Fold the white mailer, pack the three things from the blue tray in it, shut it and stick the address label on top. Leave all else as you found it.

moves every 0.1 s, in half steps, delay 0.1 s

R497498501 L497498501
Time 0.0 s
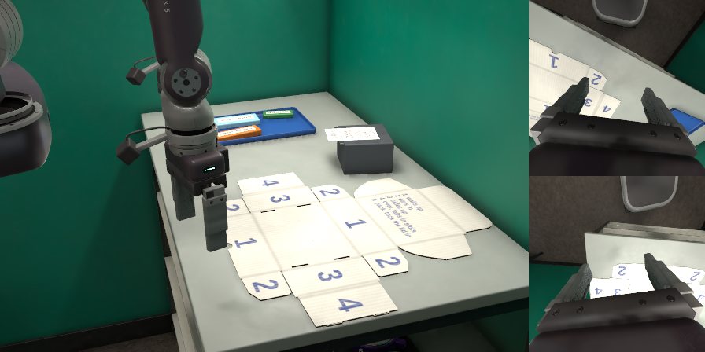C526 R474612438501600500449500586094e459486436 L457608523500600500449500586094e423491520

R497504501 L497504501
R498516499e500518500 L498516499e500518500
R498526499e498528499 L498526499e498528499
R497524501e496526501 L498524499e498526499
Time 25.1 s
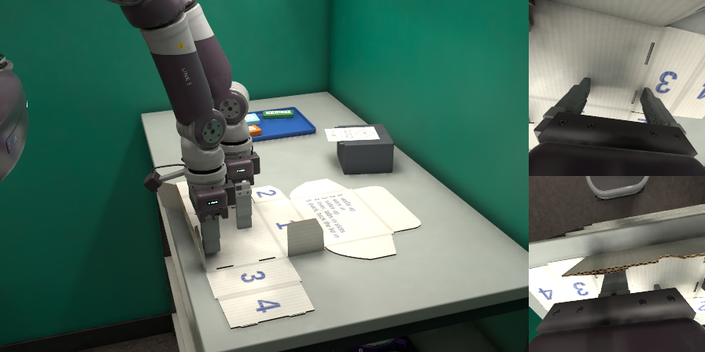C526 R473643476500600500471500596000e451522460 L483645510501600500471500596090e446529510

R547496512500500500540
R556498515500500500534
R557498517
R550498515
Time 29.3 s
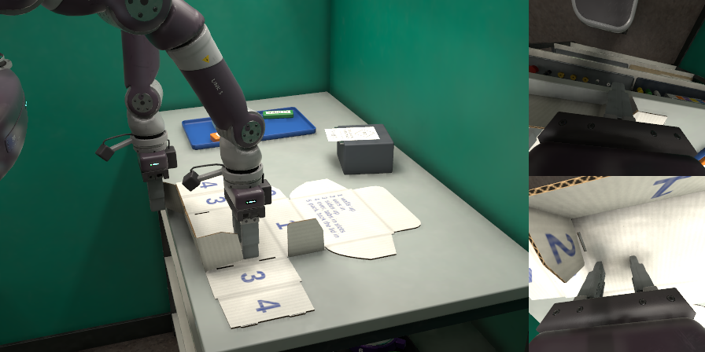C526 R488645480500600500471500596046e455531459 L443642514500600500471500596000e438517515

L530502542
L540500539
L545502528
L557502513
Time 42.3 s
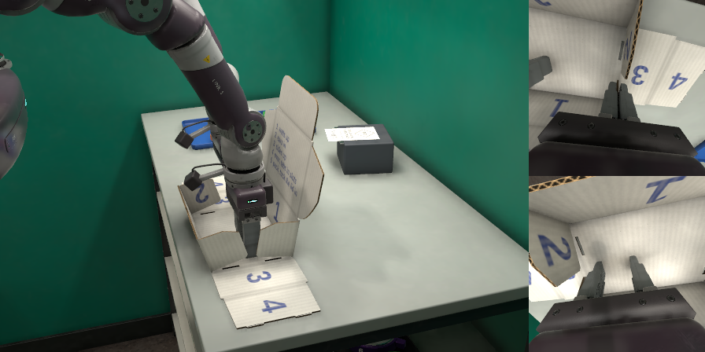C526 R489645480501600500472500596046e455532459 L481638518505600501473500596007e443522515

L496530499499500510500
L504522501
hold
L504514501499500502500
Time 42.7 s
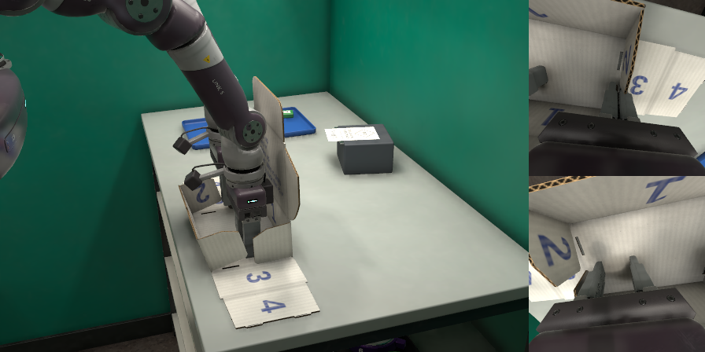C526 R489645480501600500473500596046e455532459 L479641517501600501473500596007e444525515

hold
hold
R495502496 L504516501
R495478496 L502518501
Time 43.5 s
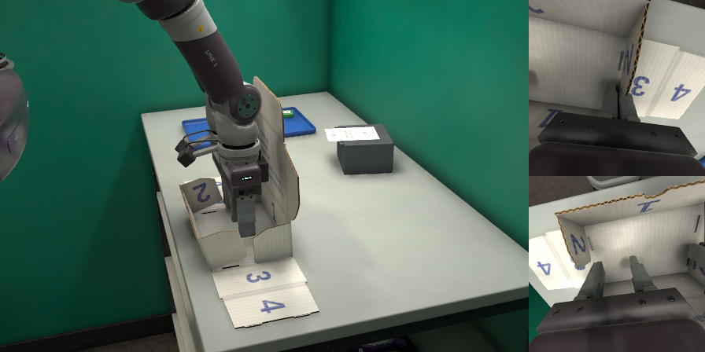C526 R486632479501600500473500596046e453521457 L480643517501600500473500596008e444526516

R412442481 L490526499
R400466477 L490524499
R392486476
R398506478 L490518499
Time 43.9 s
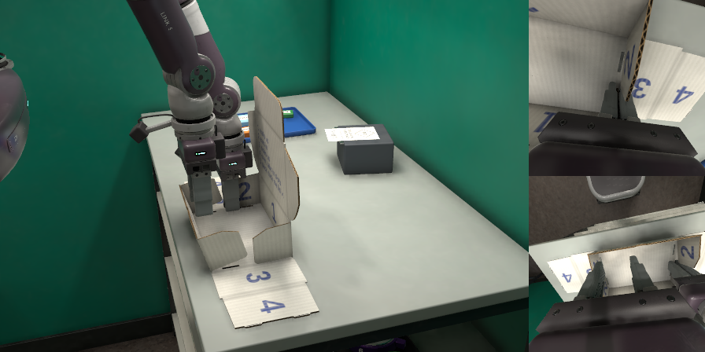C526 R467621475501600501473500596046e442504455 L479645517501600500473500596007e444528516

R435538486
R480562497
R519554506
R542528508
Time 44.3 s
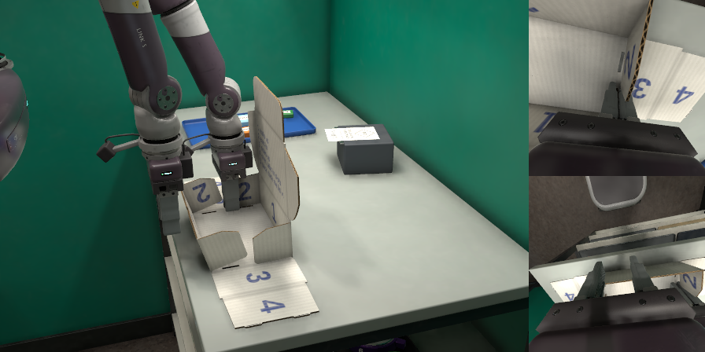C526 R457630473500600500473500596046e438506458 L479645517501600500473500596007e444528516

R547510497
R544504481
R532502460
R522498440
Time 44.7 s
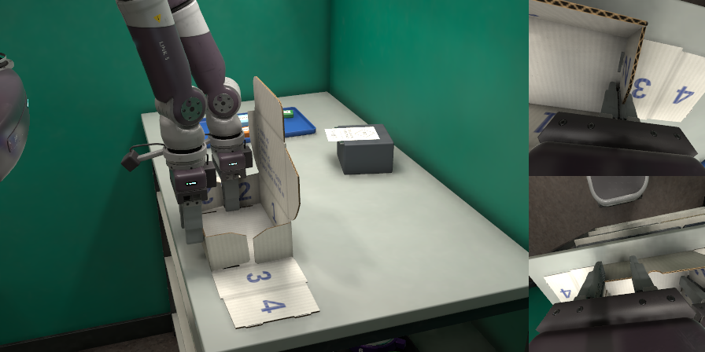C526 R466633472499600500473500596046e444511456 L479645517501600500473500596007e444528516

R516500417
R515500400500500500540
R520500393498500499540
R531498396498500499534
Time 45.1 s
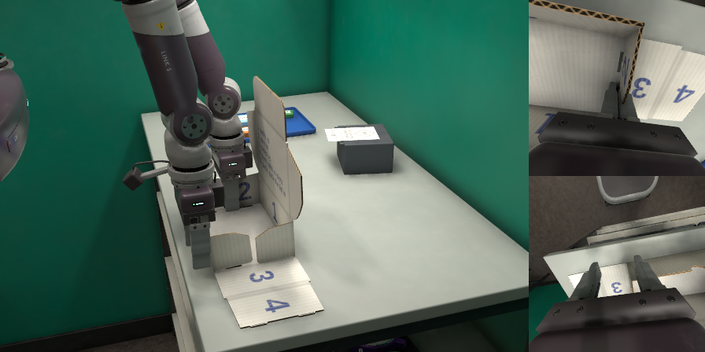C526 R471633453500600501473499596075e449510445 L479645517501600500473500596007e444528516

R549498407
R567498415
R578496421
R578496425
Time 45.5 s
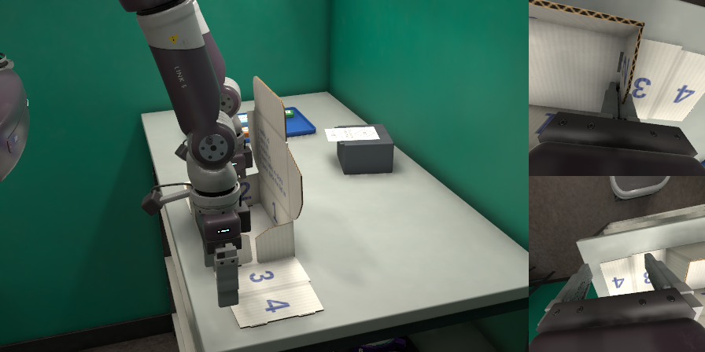C526 R482632433499600501473499596094e455511430 L479645517501600500473500596007e444528516

R580494426
R579494428
R567496440499500497500
R546496457
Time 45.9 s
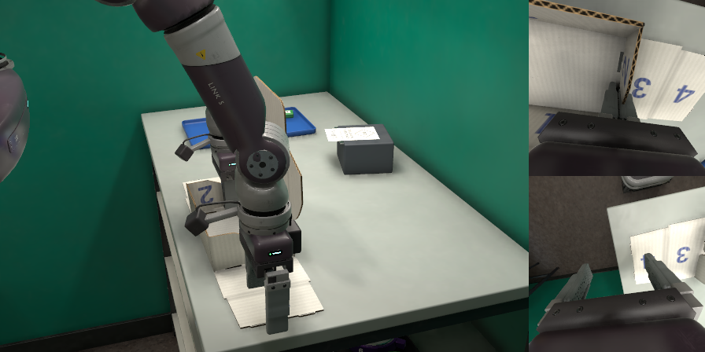C526 R499632417499600500473499596094e461515419 L479645517501600500473500596007e444528516

R525496477
hold
hold
hold
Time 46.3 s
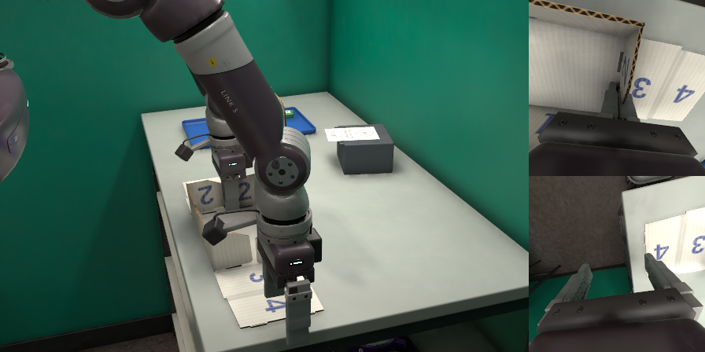C526 R504631413500600500473500596094e463518415 L479645517501600500473500596007e444528516

hold
hold
R499498504
hold
hold
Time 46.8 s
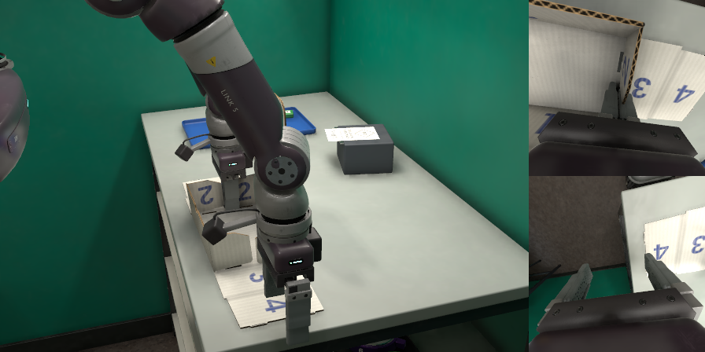C526 R504631413500600500473500596094e463518416 L479645517501600500473500596007e444528516

R497498501
hold
R499502502
R509526503 L490518499495500503500
R518552504500498500500 L490518499489500501500
R511560504 L490518499487500500500
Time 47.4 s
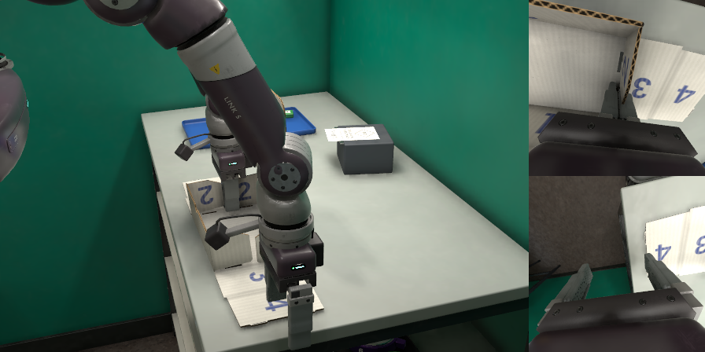C526 R505635413500600500473500596094e464520416 L479645517502600498474502596007e444528516

R502554507500498500500 L490518499487500500500
R496532513
R491514520
R494498519 L490518499503498503500
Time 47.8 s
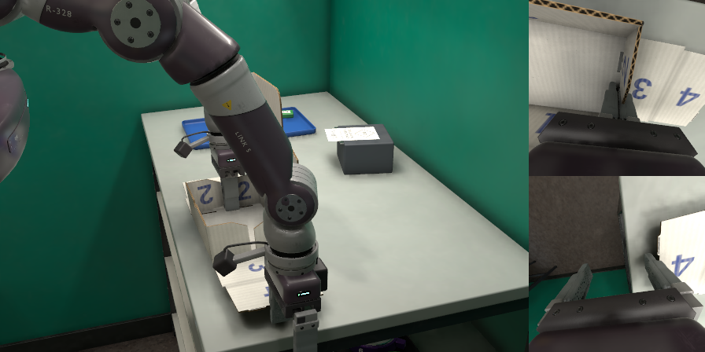C526 R506645415500600500472500596094e467530417 L479645517504600492474509596007e444527519

R497486516 L490518499507500504500
R494476517 L490518499511500506500
R493470521 L490518499509500505500
R491466527 L490518499503500503500
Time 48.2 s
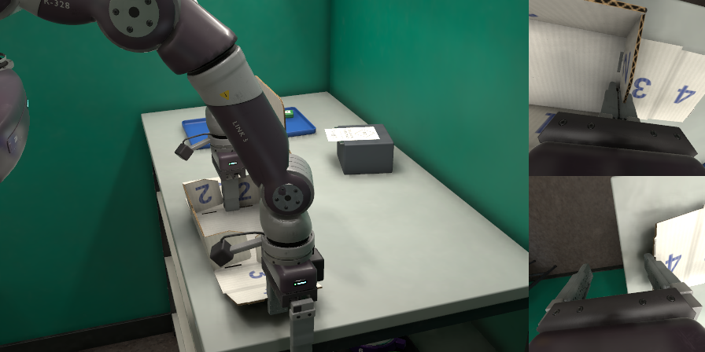C526 R505641418500600500472500596093e466527419 L479645517501600500474500596007e444528516

R489466532
R489470539
R486474546 L490516499
R485476552 L490512499
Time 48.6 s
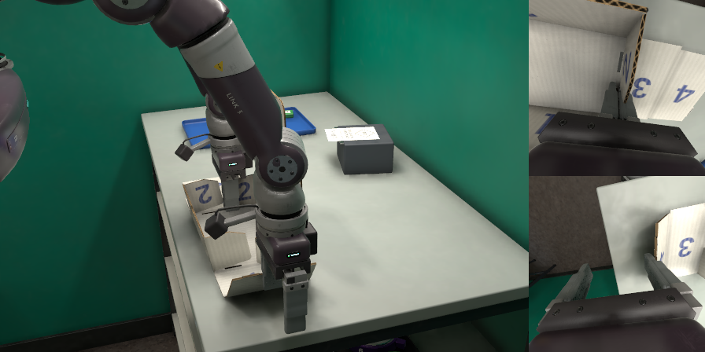C526 R503635424500600500472500596093e464521422 L479645517501600500474500596007e444528516

R484476554 L490506499
R482466553 L490500499
R482456553 L492496499
R479454561 L494494500
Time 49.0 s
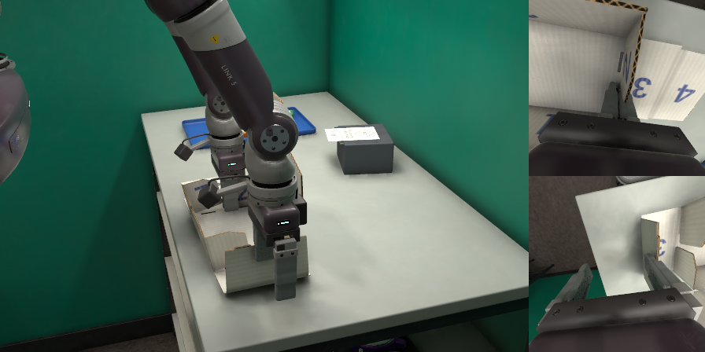C526 R500629436500600500472500596094e461515429 L479645517500600500473500596007e444527516

R477458568
R475472574
R477488575
R477502575
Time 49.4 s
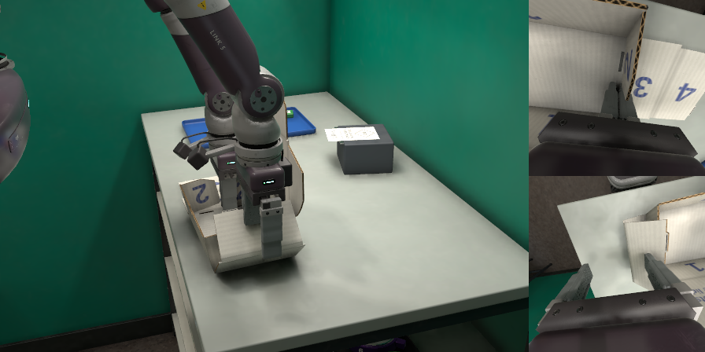C526 R496621450500600500472500596094e456508437 L478644517500600500473500596007e444527516

R478514571
R479526563
R483532551500500500466
R489528532
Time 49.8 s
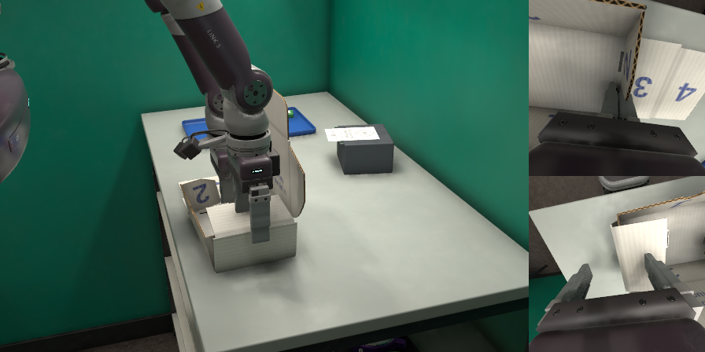C526 R491625465500600500472500596094e454510446 L478644517500600500473500596007e444527516

R494522517500500500460
R496522507500500500460
R495526503500500500460
R497532497500500500486
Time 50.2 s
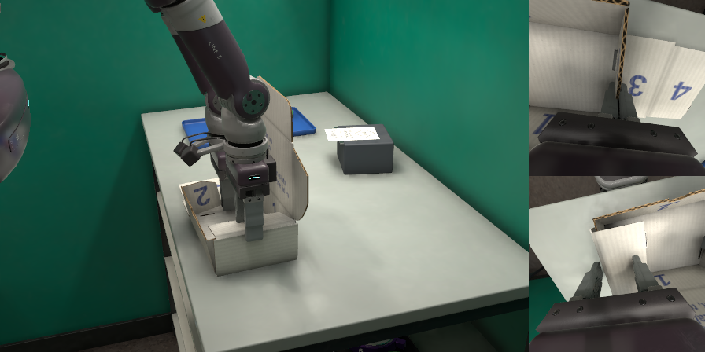C526 R490630469500600500472500596045e454515450 L478644517500600500473500596007e444527516

R497536495500500500493
R499536491498500499500
R500532487496500499487
R499532483490500499500
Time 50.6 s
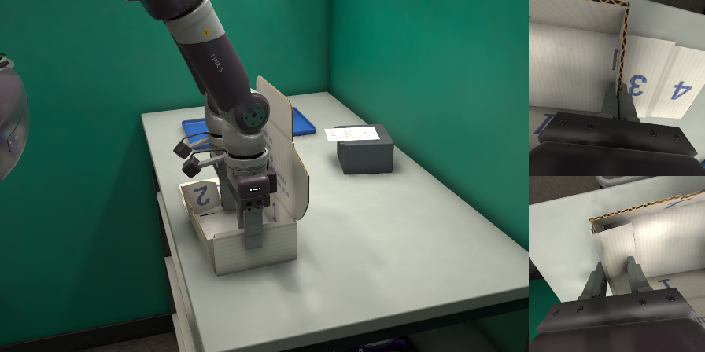C526 R491634468500600500472500596038e456519451 L478644517500600500473500596007e444527516

R499528483484500497500
R499522485486502497490
R498518489492502499490
R497516490496502501490
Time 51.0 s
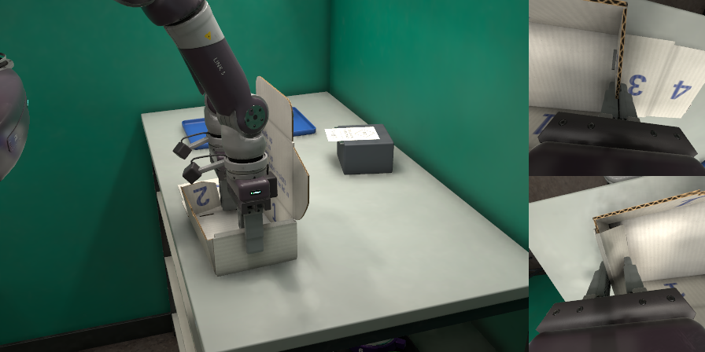C526 R491636467503600494471507596027e456521452 L478644517500600500474500596007e444527516

R496514492496502501490 L500502500
R496510494497504501494 L500508500
R494498498507504504500 L500512500
R493484502516502508500 L500514500
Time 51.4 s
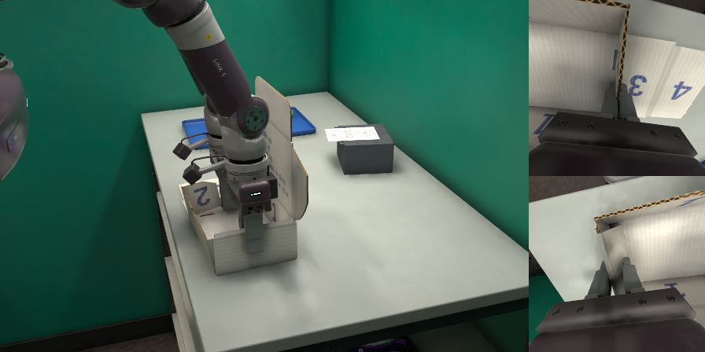C526 R491637466502600495471505596025e456522452 L478645517501600500473500596007e444527516

R497472503523500508500
R499470502525502508500
R503478499518502504500
hold
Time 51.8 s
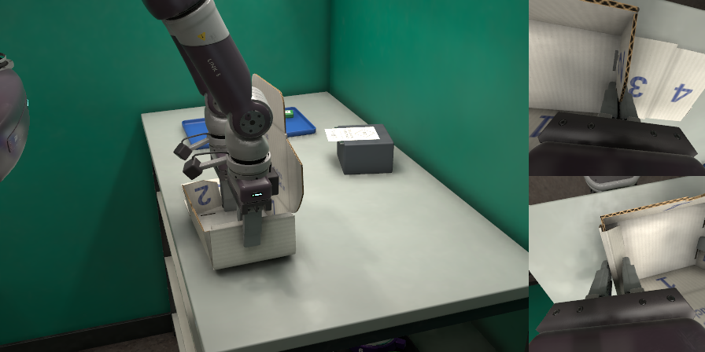C526 R490633467496599512472488595022e457518446 L479645517501600498474502596008e444527516

hold
R501494498
R501494498500500500490
R501496498500500500490
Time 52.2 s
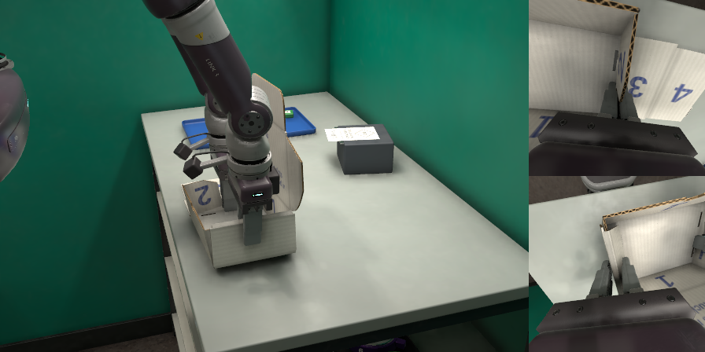C526 R491632467496599513472486595022e457517445 L479645517501600498473502596008e444527516

R500496500500502500490
R500496500500502500491
R500496500502502501491
R500496500502502501491
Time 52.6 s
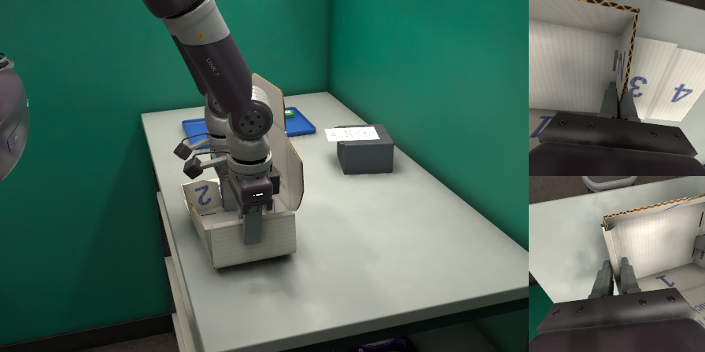C526 R491632467496599512472487595018e457517445 L479645517501600498473502596008e444527516

hold
hold
R499494504504502501510 L496516501
R499494504504502501509 L496520501
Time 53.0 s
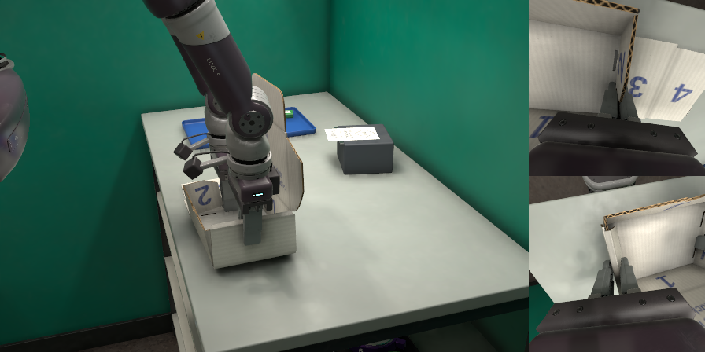C526 R491632467497599512472488595017e457517445 L479645517501600498473502596008e444527516

R499496504
R497500503
R497500503500500500497
hold
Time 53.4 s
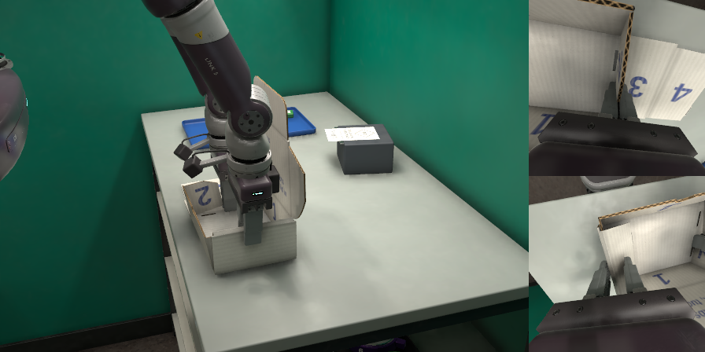C526 R491632467497599513472486595028e457517445 L479645517501600500473501596007e444528516

hold
R500500500501500503490
R501498496501500503490
R500498500499500502490
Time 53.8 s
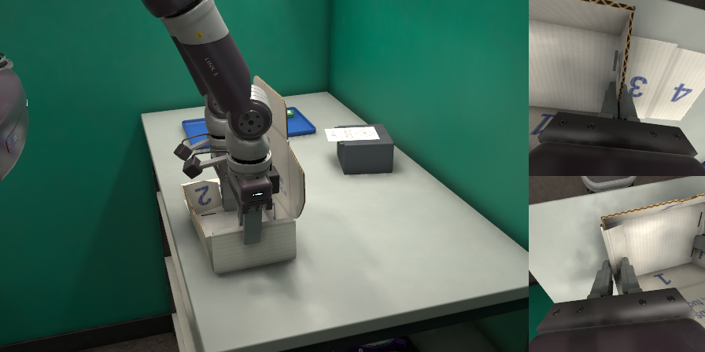C526 R491632467497599513472486595020e457517445 L479645517501600500474501596007e444528516

R500498500500502500491
R499500502502502501492
R499500502502500501492
R499498504500500500492
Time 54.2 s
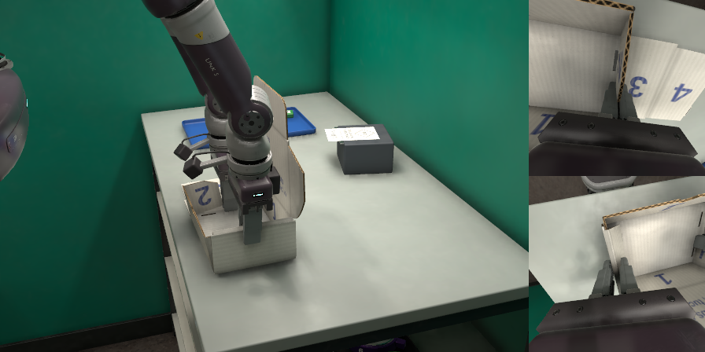C526 R491632466496599513472486595016e457517445 L479645517501600499474501596007e444528516

hold
hold
hold
R499504504508502503504
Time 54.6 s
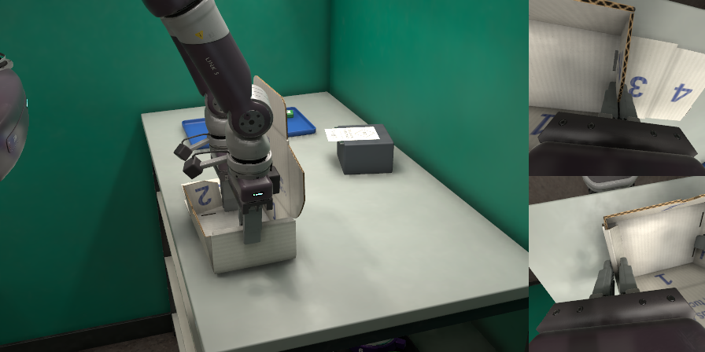C526 R491631466497599513472487595015e457517445 L479645517501600499474501596007e444528516

R498510506513502504500
R497516508511502504500
R499518510508502503500
R499522510502502501500
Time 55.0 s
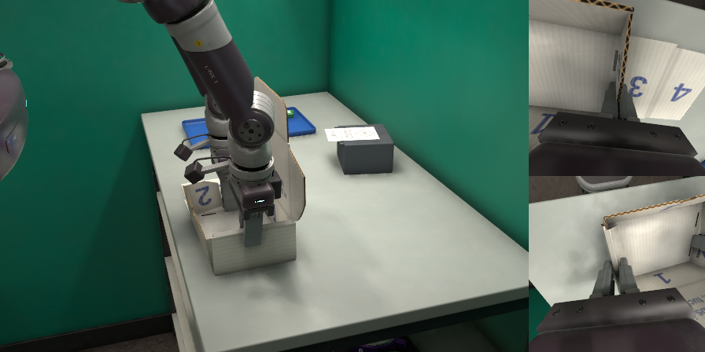C526 R491633466495598518472481594015e458518443 L479645517501600500474500596007e444528516

R499526510
R496526511500500500500
R496522511501500503504
R497520509501500503500
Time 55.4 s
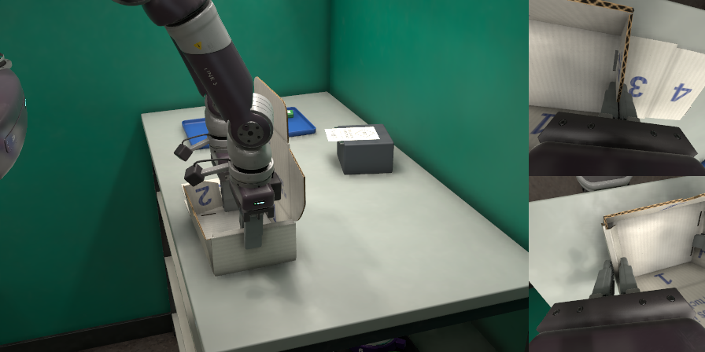C526 R491633466496598518472482594015e458519443 L479645517501600500474500596006e445528516

hold
hold
hold
R496516505490502499490
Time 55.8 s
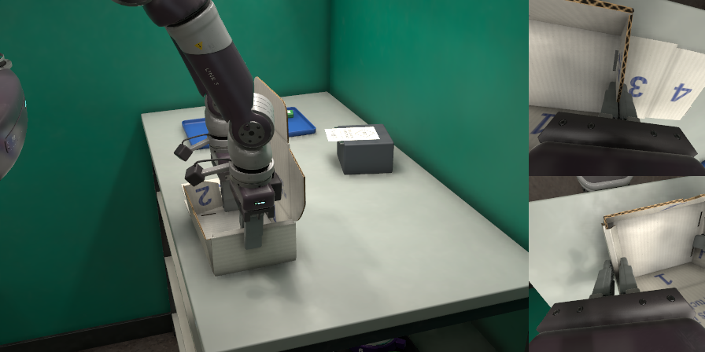C526 R491634466495598517472482594015e459519443 L479645517501600500474500596006e445528516

R498512499480502495500
R499512497479500495500
R499512497480500495494
R499510496482500496494
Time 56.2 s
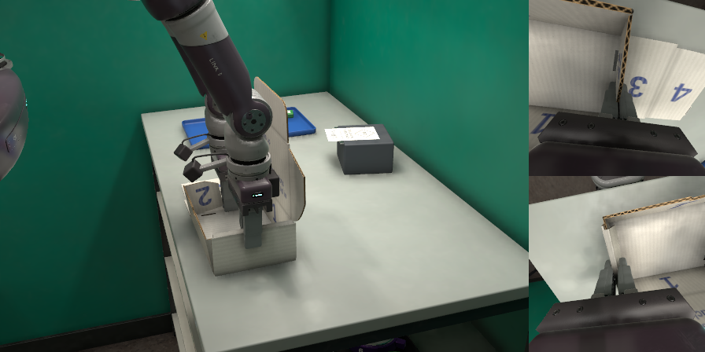C526 R491634466499600505472495596012e458518448 L479645517501600500474500596006e444528516

R499510496486500497494
R499510496490502499494
hold
hold
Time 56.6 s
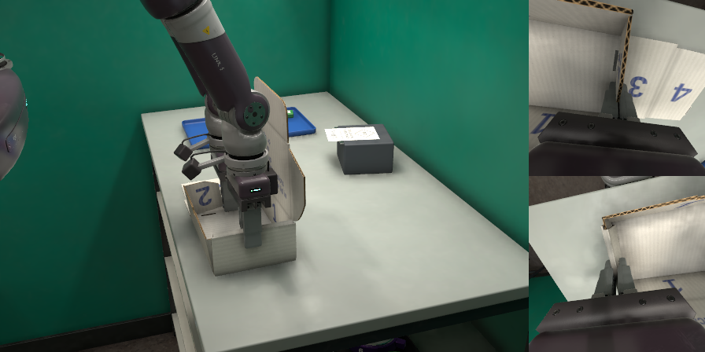C526 R491634465502600496472504596011e457519451 L479645517501600500474500596006e444528516

hold
hold
hold
R499518497501500503505
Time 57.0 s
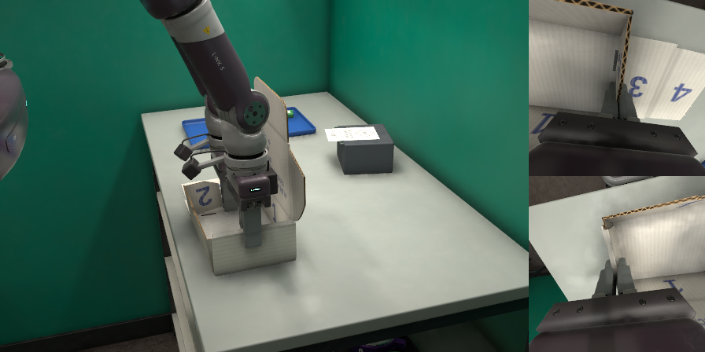C526 R491634465502600496472505596010e456519451 L479645517501600500474500596006e444528516

R498524499
R498528499504502501500
R498530499506502502500
R497530501511500506500
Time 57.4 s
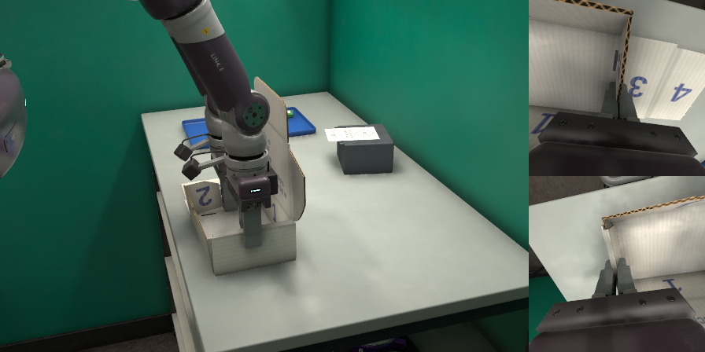C526 R491634465501600498472502596011e457519450 L479645517501600500474500596006e445528516

R496530505516500508500
R496530505513502506500
R497528503505502504505
R497524501496500501500
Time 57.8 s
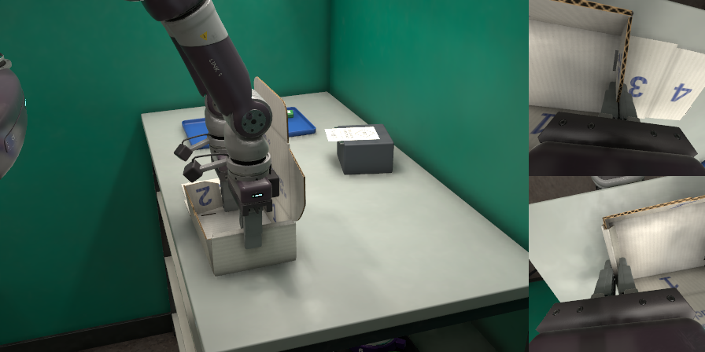C526 R491634466499600505472495596012e458519448 L479645517501600500474500596006e445528516

R499522497490500499500
R499520497492500499500
hold
hold
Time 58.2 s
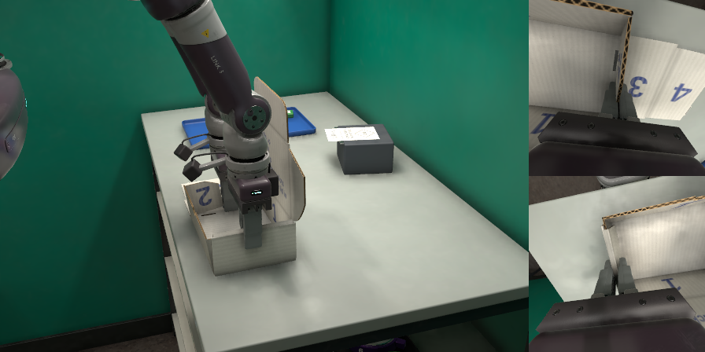C526 R491634465500600500472500596012e457519449 L479645517501600500474500596006e445528516

R498514499496500501490
R499508497492500499500
R499506497492500499500
R499508497
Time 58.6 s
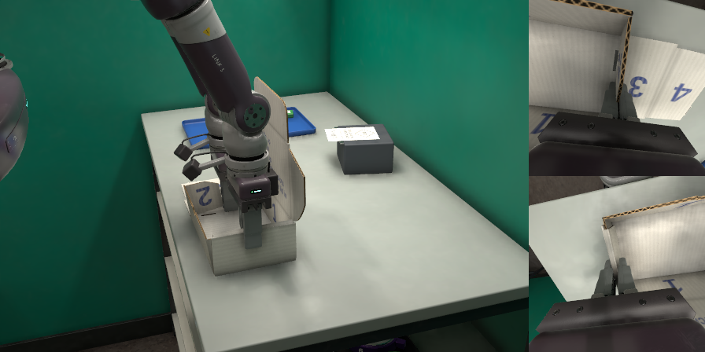C526 R491634465501600497472503596011e457519450 L479645517501600500474500596006e444528516

R498514499
R498522499502502501500
R498528499504502501500
R498532499504500501500
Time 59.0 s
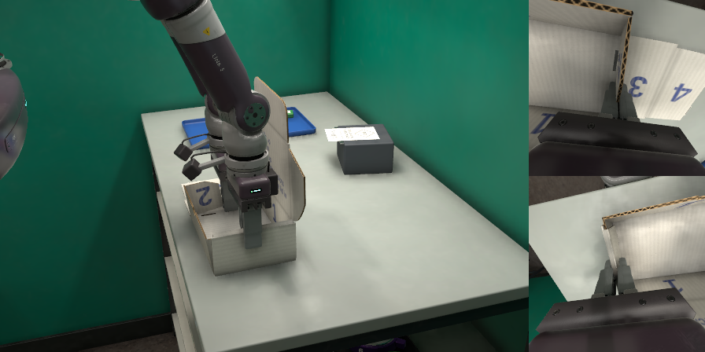C526 R491634465501600497472503596011e457519451 L479645517501600500474500596006e445528516

R498534499503500503500
hold
R498534499501500503500
R498532499503500503500
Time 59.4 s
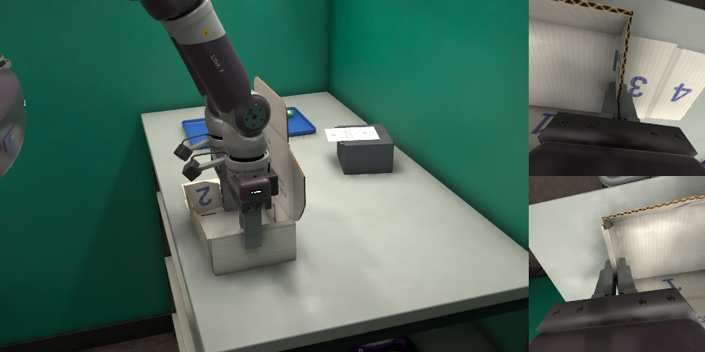C526 R491634465501600499472501596011e457519450 L479645517501600500474500596006e445528516

R498524499
R498516499
hold
R498514499
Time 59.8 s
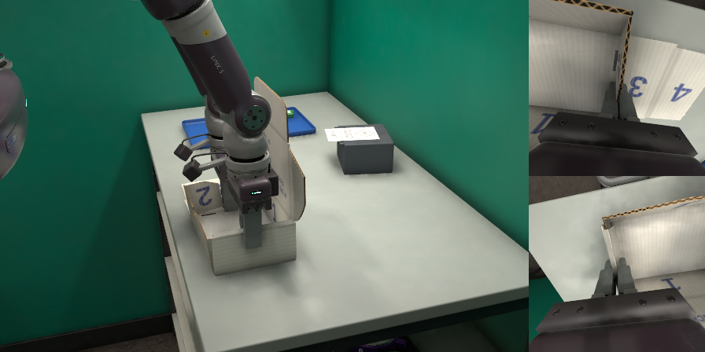C526 R491634465501600500472500596011e457519449 L479645517501600500474500596006e444528516

hold
hold
R497514497492500499500
R497512495484500497500
R498516493480500495500
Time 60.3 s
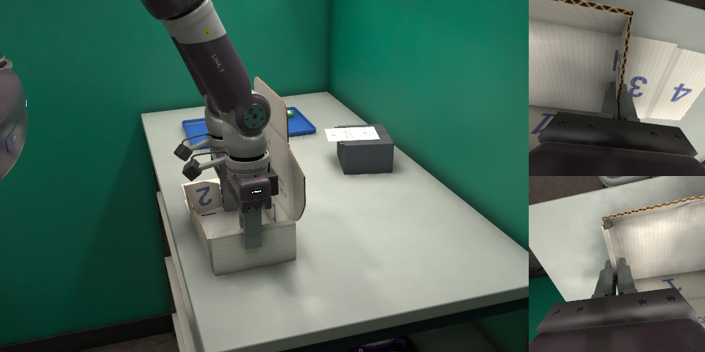C526 R491634465501600498472502596011e457519450 L479645517501600500474500596006e444528516

R498520493480500495500
R498522493480500497500
R499522491478502497500
R499522491479502495500
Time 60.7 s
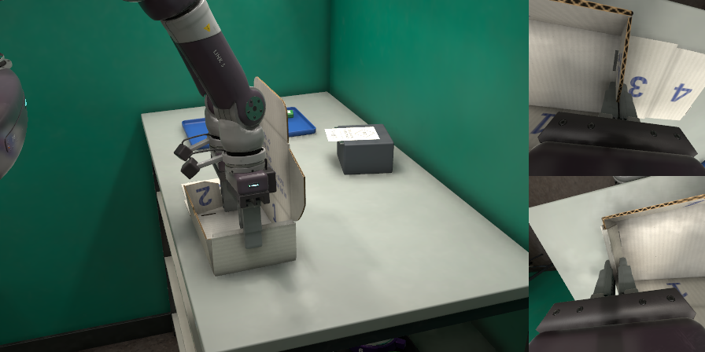C526 R492634465505599485472516595013e456520454 L479645517501600500474500596007e445528516

R499522491482500496493
R498522493487500500493
R498522493491500501493
hold
